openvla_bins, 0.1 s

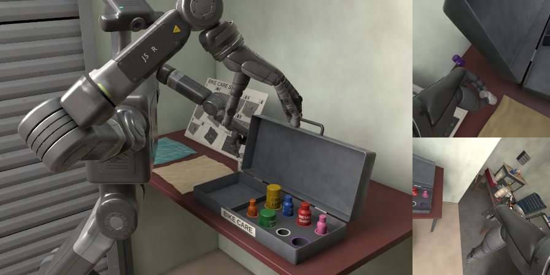R 96 -33 814, 2 94 34, 100 -3 1, 96, tips 15 -12 123, 21 106 124, 4 106 125, -13 107 122, -28 104 102. L 140 64 1745, 2 98 20, -100 2 -1, 13, tips 16 -29 125, 24 -58 126, 7 -57 126, -10 -41 60, -21 -40 54. Base. Camera 736, -2 -94 -34

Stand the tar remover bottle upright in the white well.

128 128 128 128 128 128 255 128 128 128 128 128 128 128 128 128 128 128 128 128 128 128 128 120 125 128 130 128 0 128 128 128 128 128 128 128 128 128 128 128 128 128 128 128 128 128 128
